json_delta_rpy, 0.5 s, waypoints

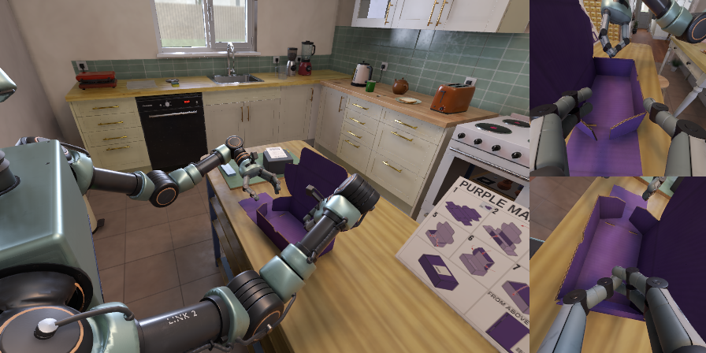R 645 -53 965, 7 59 -81, 93 25 26, 0, tips 0 -2 143, 12 0 145, -12 0 145. L 627 141 964, 0 -93 -36, -100 0 0, 71, tips 0 45 145, 12 -43 146, -12 -44 147. Base. Camera 193 -442 1473, 50 69 -52, 82 -58 3

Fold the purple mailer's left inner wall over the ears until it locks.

{"right": {"position": {"x": 1.3, "y": 69.9, "z": -69.0}, "rotation": {"roll": 4.0, "pitch": -6.1, "yaw": 9.5}, "thumb": {"thumb_x": 0.0, "thumb_y": -3.3, "thumb_z": 0.5}, "index": {"index_x": 0.0, "index_y": 2.6, "index_z": 0.6}, "middle": {"middle_x": 0.0, "middle_y": 2.6, "middle_z": 0.6}}, "left": {"position": {"x": 21.1, "y": 40.5, "z": -59.9}, "rotation": {"roll": 1.8, "pitch": 0.0, "yaw": 0.4}, "grip": 0.57, "thumb": {"thumb_x": 0.0, "thumb_y": 0.3, "thumb_z": 0.0}, "index": {"index_x": 0.0, "index_y": -0.4, "index_z": 0.0}, "middle": {"middle_x": 0.0, "middle_y": -0.4, "middle_z": 0.0}}}
